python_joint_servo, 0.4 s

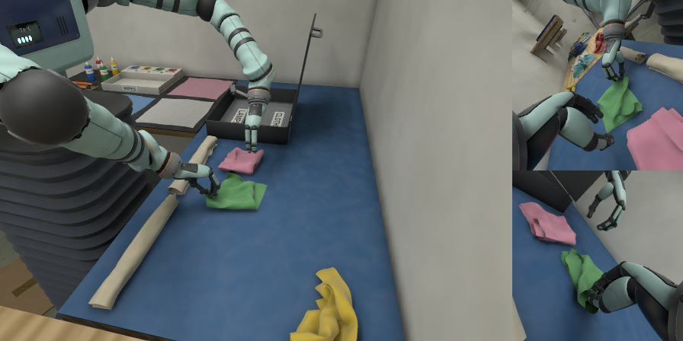R joints 72 20 -117 99 20 -75 142, 393 14 33, 21 9 -97, 89 39 23, 0, tips 14 37 103, 17 46 105, 3 46 104. L joints 63 55 -86 84 131 -41 -53, 469 164 102, 0 -4 -100, -17 98 -4, 30, tips 13 -18 105, 18 -60 105, 3 -61 105. Torso joints 355. Base. Camera 662 -528 527, -21 79 -58, 97 25 0
right.servo_j([1.261, 0.357, -2.045, 1.728, 0.353, -1.312, 2.470])
right.gripper.move(0.000)
right.move_thumb(0.014, 0.037, 0.103)
right.move_index(0.017, 0.046, 0.105)
right.move_middle(0.003, 0.046, 0.104)
left.servo_j([1.094, 0.951, -1.495, 1.470, 2.283, -0.710, -0.916])
left.gripper.move(0.030)
left.move_thumb(0.013, -0.018, 0.105)
left.move_index(0.018, -0.060, 0.105)
left.move_middle(0.003, -0.061, 0.105)
torso.move(0.355)
base.move(0.000, 0.000, 0.000)

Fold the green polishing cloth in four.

right.servo_j([1.293, 0.370, -1.984, 1.778, 0.507, -1.376, 2.442])
right.move_thumb(0.015, 0.045, 0.100)
right.move_index(0.017, 0.040, 0.102)
right.move_middle(0.003, 0.044, 0.103)
left.gripper.move(0.031)
left.move_thumb(0.013, -0.017, 0.105)
